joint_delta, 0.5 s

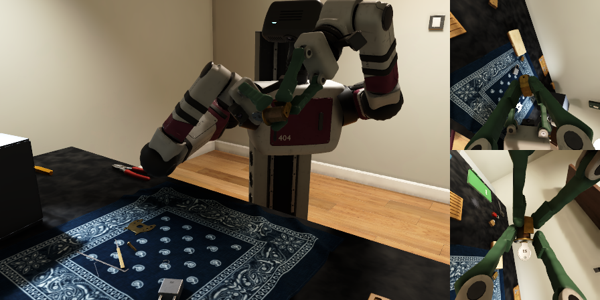R joints 51 51 130 -149 82 -14, 530 -196 288, 99 12 0, 8 -61 79, 30. L joints 100 0 54 -144 93 81, 537 -165 308, 49 -59 -64, 33 -56 76, 15. Torso joints 514. Camera 1160 -351 427, -95 12 -30, 12 99 -1

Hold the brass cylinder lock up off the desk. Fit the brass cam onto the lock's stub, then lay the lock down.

R501499499499500499470 L500499500500501501513
